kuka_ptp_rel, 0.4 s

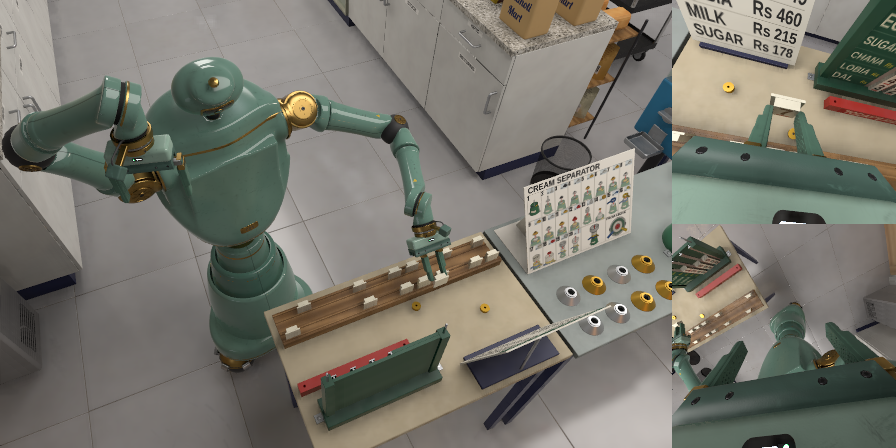R joints 170 33 -117 82 -101 153 -173, 338 -221 633, 5 -1 -100, -43 -90 -1, 110. L joints 49 63 -51 98 65 -53 41, 596 370 157, 70 -12 -70, -17 -99 0, 31. Torso joints 350. Base. Camera 1067 -273 1364, -51 33 -79, 54 84 0

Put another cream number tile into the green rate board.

R: PTP_REL {A1 -0.35, A2 0.24, A3 0.32, A4 0.36, A5 0.09, A6 -0.36, A7 0.58}
L: PTP_REL {A1 10.13, A2 -12.73, A3 -2.73, A4 1.32, A5 -1.47, A6 -17.78, A7 13.84}
L: GRIP(19.6)
SET_torso({t1 1.6})
